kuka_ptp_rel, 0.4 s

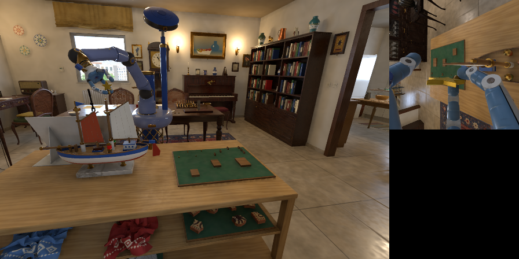R joints 19 38 -24 62 -112 -87 -93, 676 -138 417, 49 62 -61, -44 -43 -79, 45, tips 0 -62 147, 13 7 148, -14 6 149. Torso joints 576. Base. Camera 1617 100 507, -93 19 -31, 19 98 2

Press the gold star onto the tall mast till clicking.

PTP_REL {A1 0.35, A2 2.12, A3 -0.56, A4 -3.65, A5 -1.15, A6 -0.05, A7 -0.79}
GRIP(29.9)
